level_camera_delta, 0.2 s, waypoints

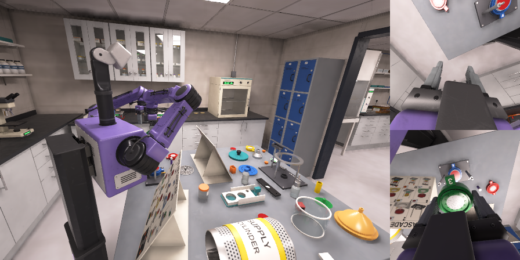R -240 337 924, 0 100 -1, -25 1 97, 80. L -370 334 1158, 0 100 0, -39 0 -92, 58. Base. Camera 646, 1 32 95, 100 -4 0

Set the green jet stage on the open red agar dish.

R501538501500500500490 L500500500 B500500500
